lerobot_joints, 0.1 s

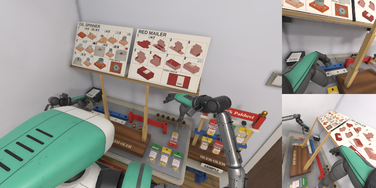R joints 28 82 29 114 119 -83 -4, 385 -299 388, 18 28 -94, 73 61 32, 96, tips 15 -12 123, 21 106 124, 4 106 125, -13 107 122, -28 104 102. L joints 29 37 6 111 77 -74 24, 527 205 193, 4 -73 -69, -98 13 -18, 36, tips 15 -21 125, 24 -73 126, 7 -72 125, -10 -41 66, -21 -39 59. Torso joints 229. Base. Camera -131 -240 841, 80 14 -59, 19 -98 3
{"right_j1.pos": 27.8, "right_j2.pos": 82.2, "right_j3.pos": 29.0, "right_j4.pos": 114.3, "right_j5.pos": 118.5, "right_j6.pos": -82.5, "right_j7.pos": -3.6, "right_grip.pos": 100, "right_thumb_x.pos": 15.0, "right_thumb_y.pos": -12.1, "right_thumb_z.pos": 123.1, "right_index_x.pos": 21.1, "right_index_y.pos": 105.7, "right_index_z.pos": 124.2, "right_middle_x.pos": 4.0, "right_middle_y.pos": 106.3, "right_middle_z.pos": 125.3, "right_ring_x.pos": -12.5, "right_ring_y.pos": 106.7, "right_ring_z.pos": 121.6, "right_little_x.pos": -28.1, "right_little_y.pos": 104.4, "right_little_z.pos": 102.2, "left_j1.pos": 28.6, "left_j2.pos": 37.4, "left_j3.pos": 5.9, "left_j4.pos": 111.1, "left_j5.pos": 77.4, "left_j6.pos": -74.2, "left_j7.pos": 23.8, "left_grip.pos": 38, "left_thumb_x.pos": 15.3, "left_thumb_y.pos": -21.4, "left_thumb_z.pos": 124.6, "left_index_x.pos": 24.0, "left_index_y.pos": -72.5, "left_index_z.pos": 125.7, "left_middle_x.pos": 6.6, "left_middle_y.pos": -72.4, "left_middle_z.pos": 125.4, "left_ring_x.pos": -9.9, "left_ring_y.pos": -40.8, "left_ring_z.pos": 66.3, "left_little_x.pos": -21.4, "left_little_y.pos": -38.9, "left_little_z.pos": 59.3, "t1.pos": 229.5, "forward.pos": 0.0, "left.pos": 0.0, "turn_left.pos": 0.0}

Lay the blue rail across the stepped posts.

{"right_j1.pos": 27.8, "right_j2.pos": 82.5, "right_j3.pos": 28.9, "right_j4.pos": 114.5, "right_j5.pos": 118.7, "right_j6.pos": -82.2, "right_j7.pos": -3.5, "right_grip.pos": 100, "right_thumb_x.pos": 14.9, "right_thumb_y.pos": -12.0, "right_thumb_z.pos": 123.1, "right_index_x.pos": 21.1, "right_index_y.pos": 105.6, "right_index_z.pos": 124.2, "right_middle_x.pos": 3.9, "right_middle_y.pos": 106.3, "right_middle_z.pos": 125.3, "right_ring_x.pos": -12.6, "right_ring_y.pos": 106.7, "right_ring_z.pos": 121.6, "right_little_x.pos": -28.2, "right_little_y.pos": 104.3, "right_little_z.pos": 102.2, "left_j1.pos": 28.5, "left_j2.pos": 37.4, "left_j3.pos": 6.0, "left_j4.pos": 110.9, "left_j5.pos": 77.6, "left_j6.pos": -74.2, "left_j7.pos": 23.6, "left_grip.pos": 38, "left_thumb_x.pos": 15.4, "left_thumb_y.pos": -21.2, "left_thumb_z.pos": 124.6, "left_index_x.pos": 23.9, "left_index_y.pos": -72.6, "left_index_z.pos": 125.7, "left_middle_x.pos": 6.5, "left_middle_y.pos": -72.5, "left_middle_z.pos": 125.3, "left_ring_x.pos": -9.9, "left_ring_y.pos": -40.8, "left_ring_z.pos": 66.3, "left_little_x.pos": -20.9, "left_little_y.pos": -39.0, "left_little_z.pos": 59.2, "t1.pos": 229.5, "forward.pos": -1.4, "left.pos": -15.2, "turn_left.pos": 3.7}
